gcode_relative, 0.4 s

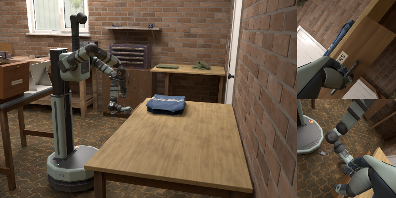R 485 -114 894, 1 -40 -92, 0 92 -40, 38, tips 13 14 105, 18 65 106, 3 65 105, -11 65 102. L 554 -9 701, 70 0 -72, -72 1 -70, 0, tips 12 -37 103, 18 -41 104, 4 -38 102, -10 -37 101. Base. Camera 1154 -2104 1438, -21 94 -26, 97 22 2

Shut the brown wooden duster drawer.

T1 G91 G1 X0.0 Y0.0 Z0.0 A0.0 B0.0 C0.0 S38.0
T2 G91 G1 X2.9 Y-0.1 Z0.0 A0.0 B0.0 C0.0 S0.2
T2 M100 (thumb) 0.9 -0.1 0.7
T2 M100 (ring) -0.1 1.9 -1.1
